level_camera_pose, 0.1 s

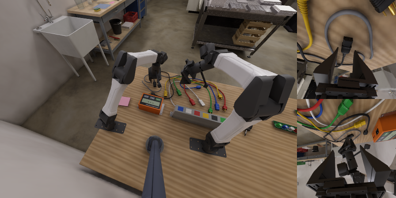R 233 485 478, -61 72 33, -42 6 -91, 75. L 49 607 561, -3 96 27, -100 -2 -6, 46. Camera 632, 0 84 55, 100 0 0
R558621369439572533458506409075 L512652390497596527400498494046

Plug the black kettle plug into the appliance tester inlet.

R558621369439572533458506410075 L512653390497596527400498494046
